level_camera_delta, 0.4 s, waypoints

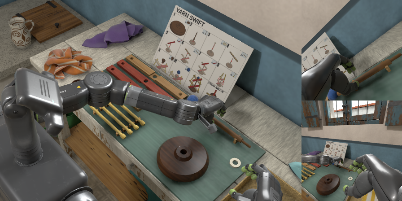R 229 794 477, -38 71 59, 59 -31 75, 50, tips 15 14 124, 21 79 126, 4 79 125, -12 80 122, -28 82 109. L 252 1031 899, 28 93 25, -69 37 -62, 30, tips 15 -24 125, 24 -69 126, 7 -69 125, -10 -40 66, -21 -39 59. Base. Camera 1119, 0 72 69, 100 0 0

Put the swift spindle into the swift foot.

R500500500500500500501t500500500i500500500m500500500r500500500l500501500 L513546512500500500499t500500500i500500500m500500500r500500500l500500500 B500500500
